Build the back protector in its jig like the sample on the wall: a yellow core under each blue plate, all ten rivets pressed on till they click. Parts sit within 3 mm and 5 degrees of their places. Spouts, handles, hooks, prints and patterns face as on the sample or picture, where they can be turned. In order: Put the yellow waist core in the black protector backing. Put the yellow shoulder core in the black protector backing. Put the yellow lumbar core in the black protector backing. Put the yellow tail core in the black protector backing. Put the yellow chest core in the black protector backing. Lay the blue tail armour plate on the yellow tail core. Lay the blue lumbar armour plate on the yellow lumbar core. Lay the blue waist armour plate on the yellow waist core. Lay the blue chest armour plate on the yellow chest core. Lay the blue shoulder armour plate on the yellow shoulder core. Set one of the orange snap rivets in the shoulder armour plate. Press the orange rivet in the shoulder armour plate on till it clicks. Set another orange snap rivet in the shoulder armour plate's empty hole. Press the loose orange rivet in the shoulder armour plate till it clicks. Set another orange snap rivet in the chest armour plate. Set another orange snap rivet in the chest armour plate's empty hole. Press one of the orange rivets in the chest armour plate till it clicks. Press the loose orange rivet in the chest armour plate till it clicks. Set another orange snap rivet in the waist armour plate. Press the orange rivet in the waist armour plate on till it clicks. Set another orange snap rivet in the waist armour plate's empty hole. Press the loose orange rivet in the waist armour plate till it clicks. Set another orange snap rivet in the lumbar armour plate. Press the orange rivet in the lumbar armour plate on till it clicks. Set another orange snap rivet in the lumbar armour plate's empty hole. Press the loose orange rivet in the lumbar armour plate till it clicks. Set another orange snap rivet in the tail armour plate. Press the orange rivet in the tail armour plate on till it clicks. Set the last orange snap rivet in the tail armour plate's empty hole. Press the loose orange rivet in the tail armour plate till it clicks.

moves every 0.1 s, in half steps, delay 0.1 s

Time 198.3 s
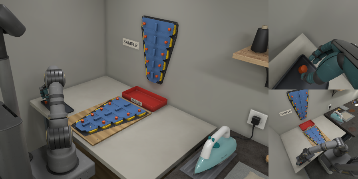C526 R369692596500600500428500570032t512517605i517561606m504562605e415619511

R503532499498502499500t501505500i500494500m500495500
R503536499t500505500i500494500
R503524499t500505500i500494500m499495500
Rt500505500i500494500m499495500
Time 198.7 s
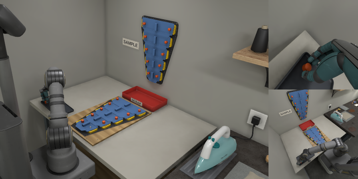C526 R369697596500600499429501570022t513522605i517555606m504557605e415620512

R503502499t500505500i500494500m500495500
Rt500505500i500493500m500495500
Rt500500499i500498499m500495500
R503496499t500500499m500495500
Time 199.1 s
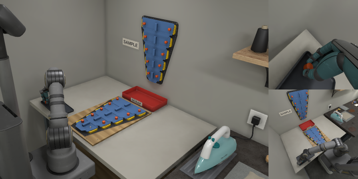C526 R369697596500600499429501571013t512525605i517550607m503551605e415620513

R503492499m500495500
R503474499m500495500
R508456495t500503500i500498500m500500499
R529440475t501507499i500496499m500500499
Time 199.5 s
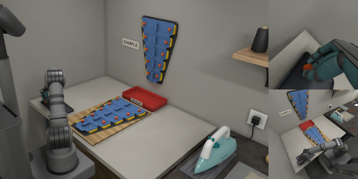C526 R369696596500600499429501570012t512523604i517550605m503547606e415620512

R558434451
R589448425t500505499i500497499
R610468410t500506498m500498499
R621486400i500496499
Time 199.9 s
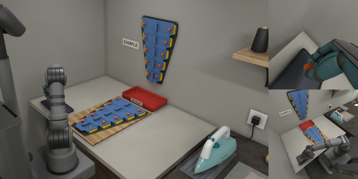C526 R378686588500600500429500571011t513525605i518550605m503548605e419613504

R626496396t501507498i500495498
R625498393t501508498m501497499
R624500395
R624500395
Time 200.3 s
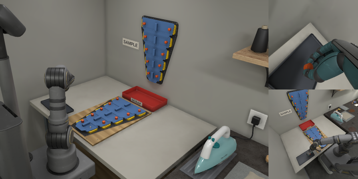C526 R398685571500600500429500571011t512525604i518549605m503548605e426606486

R626500396
R627500394e506500408
R627498394
R624498395
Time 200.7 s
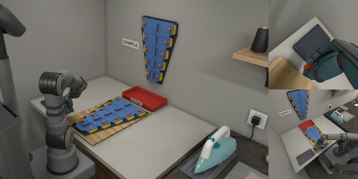C526 R419685554500600500429500571011t512525604i518549605m504548605e426605470

R624500395
R622500398
R617502402
R598506419
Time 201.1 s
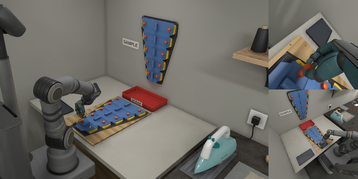C526 R438685537500600500429500571011t512525604i518549605m504548605e426606458

R575510438
R546510462
hold
hold
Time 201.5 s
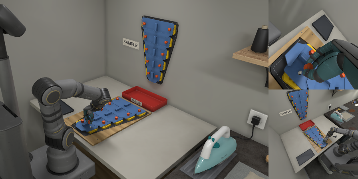C526 R450686527500600500429500571011t512525604i518549605m504548605e425607456

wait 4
R502500501
hold
hold
R501506505
R502512508
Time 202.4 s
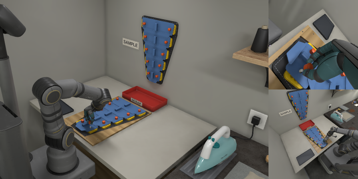C526 R450686527500600499429501571011t512525604i518549605m504548605e425607457

R502520508
R502524504
R502524501
R502522501
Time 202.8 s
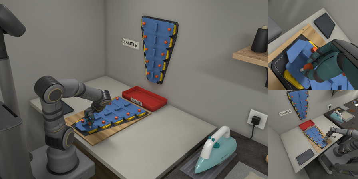C526 R450690528500600499429501571011t512525604i518549605m504548605e426606459

R502518501t502508498
R502512501
R500506500
hold
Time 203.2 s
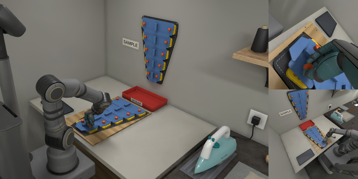C526 R450692528500600499429501570011t513525604i518549605m504548605e427606461

hold
hold
R503500499
Rt501506499i499497499m500498499
R503504499t500502500i500499500m500499500
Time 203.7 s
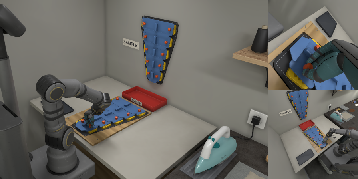C526 R450693528500600499429501570011t513525604i518549605m504548605e427606461

R502506501t500499500i500501500m500501500
Rt500499500m500502500
R502500501t500498500i500502500m500502500
R503486499t500498500i500503500m500504500
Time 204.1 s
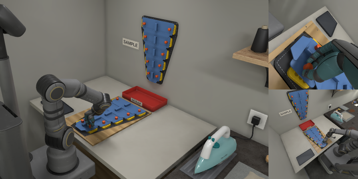C526 R450693528500600499429501571013t513524605i518551605m504548605e427606461

R504474498t500495500i500506500m500509501
R511470490t500496500m500512500
R518476483502500501500t500499500i500504500m500507500
R520490479m500502500
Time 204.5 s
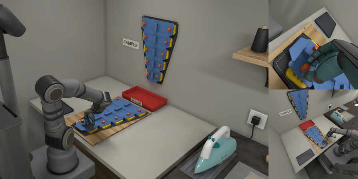C526 R451690527500600499429501571024t513520605i518556605m504556605e426606459

R518502483
R512512488
R506520494t499500500
R503526499
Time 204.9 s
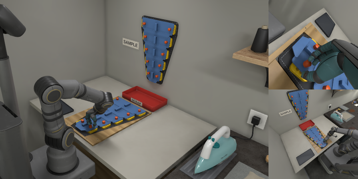C526 R453690524500600500429500571025t513520605i518558605m504558605e426606459

R503534499i500501500
R503534499
hold
Ri499503502m499502502
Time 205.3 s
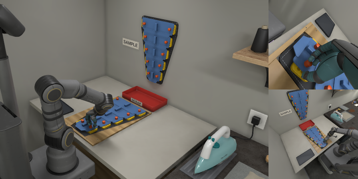C526 R453691524499600502429498571024t513520605i518556604m504557604e427606460

Rm499503503
Ri499504503
R505530499i500504503m500504503
R505514499t500494500i500512503m500511503
R505482499t500488500i500520502m500519503
